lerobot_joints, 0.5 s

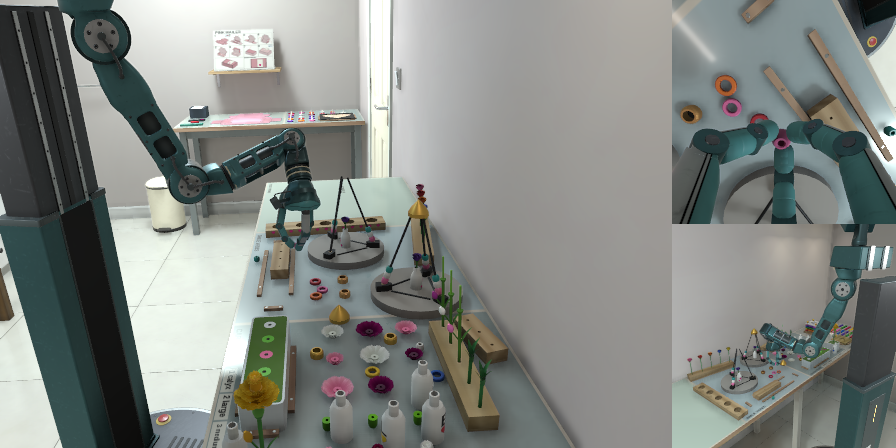R joints -34 16 94 -43 -109 -111, 415 140 117, -11 -8 -99, -60 80 1, 11, tips 0 -15 153, 10 6 152, -14 8 153. Torso joints 775. Base. Camera 742 -986 620, -18 91 -36, 98 19 -3
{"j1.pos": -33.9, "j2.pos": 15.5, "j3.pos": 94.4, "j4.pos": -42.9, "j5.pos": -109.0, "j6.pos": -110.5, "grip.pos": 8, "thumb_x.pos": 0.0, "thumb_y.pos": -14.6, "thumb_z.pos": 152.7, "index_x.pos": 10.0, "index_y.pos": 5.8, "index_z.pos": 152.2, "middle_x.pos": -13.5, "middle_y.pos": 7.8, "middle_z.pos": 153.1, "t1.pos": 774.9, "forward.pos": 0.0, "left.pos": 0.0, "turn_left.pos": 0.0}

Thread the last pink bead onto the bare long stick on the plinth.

{"j1.pos": -39.9, "j2.pos": 29.5, "j3.pos": 85.0, "j4.pos": -41.1, "j5.pos": -107.6, "j6.pos": -127.4, "grip.pos": 0, "thumb_x.pos": 0.0, "thumb_y.pos": -8.7, "thumb_z.pos": 150.2, "index_x.pos": 4.3, "index_y.pos": 2.5, "index_z.pos": 149.2, "middle_x.pos": -5.4, "middle_y.pos": 2.8, "middle_z.pos": 149.1, "t1.pos": 774.9, "forward.pos": -0.1, "left.pos": 0.0, "turn_left.pos": 0.0}
